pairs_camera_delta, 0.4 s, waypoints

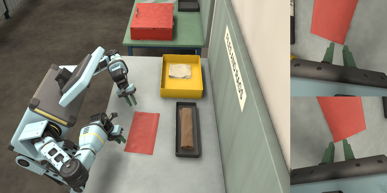R -129 243 1559, 48 60 64, 86 -17 -49, 24. L -77 44 1790, 41 83 38, -89 27 36, 24. Base. Camera 1276, -3 -76 -65

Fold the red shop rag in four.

R: position x=+3 y=-22 z=-2 rotation rx=+0.3 ry=+1.8 rz=+13.1 grip=+8 | L: position x=+25 y=-3 z=-26 rotation rx=+6.5 ry=+4.8 rz=+12.4 grip=+8 | base forward=+0 left=+0 turn_left=+0.0
